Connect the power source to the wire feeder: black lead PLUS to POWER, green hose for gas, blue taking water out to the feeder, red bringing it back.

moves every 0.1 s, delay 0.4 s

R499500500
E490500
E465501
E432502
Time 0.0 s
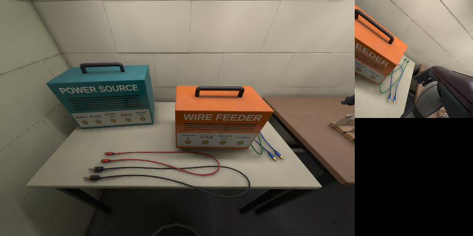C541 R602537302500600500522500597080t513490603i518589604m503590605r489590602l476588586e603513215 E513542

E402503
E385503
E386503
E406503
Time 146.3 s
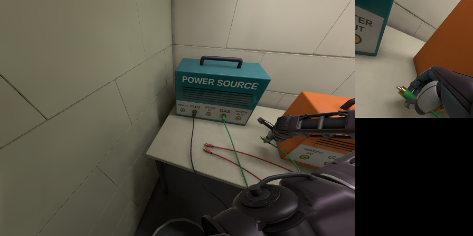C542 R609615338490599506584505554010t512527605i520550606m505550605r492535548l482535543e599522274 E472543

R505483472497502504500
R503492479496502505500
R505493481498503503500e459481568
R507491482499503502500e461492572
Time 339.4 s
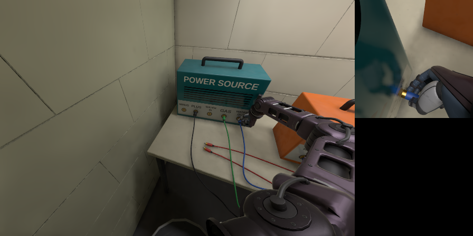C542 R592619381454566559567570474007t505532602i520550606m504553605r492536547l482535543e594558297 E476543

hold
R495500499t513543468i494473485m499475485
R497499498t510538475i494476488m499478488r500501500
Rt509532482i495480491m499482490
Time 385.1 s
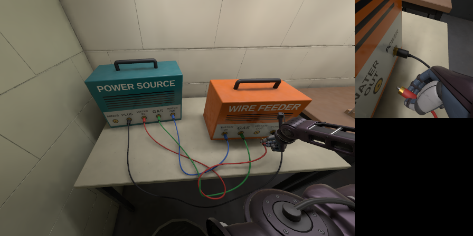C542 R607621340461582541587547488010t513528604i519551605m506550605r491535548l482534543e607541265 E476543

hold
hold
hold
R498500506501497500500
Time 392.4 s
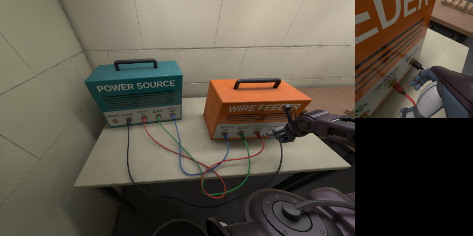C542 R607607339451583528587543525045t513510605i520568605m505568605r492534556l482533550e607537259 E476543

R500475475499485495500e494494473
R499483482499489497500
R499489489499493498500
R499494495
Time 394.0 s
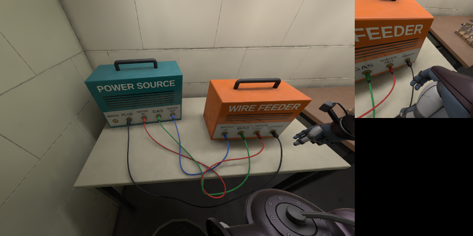C542 R608586317456590505574533559045t513510605i520568605m505568605r492534556l482533550e603528234 E476543

done
